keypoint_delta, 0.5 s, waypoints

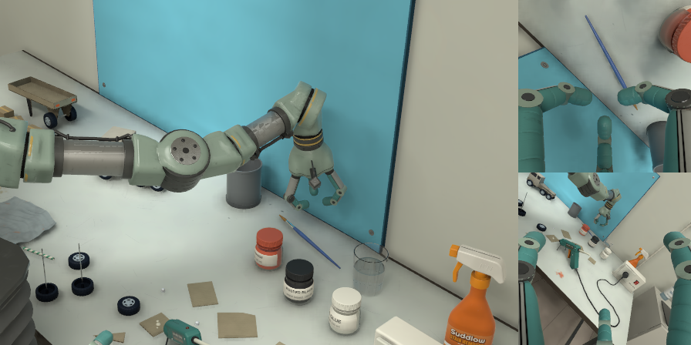R -197 782 814, 42 7 90, 90 -16 -41, 142, tips 0 -82 147, 71 41 147, -71 41 147. L 146 943 1521, 16 98 10, -83 19 -53, 33, tips 0 25 132, 21 -12 132, -22 -13 132. Camera 1802, 2 50 87, 100 -3 0

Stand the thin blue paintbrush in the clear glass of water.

R500552501499499499499499499 L500552500500501500500501500t500500500i500500500m500500500
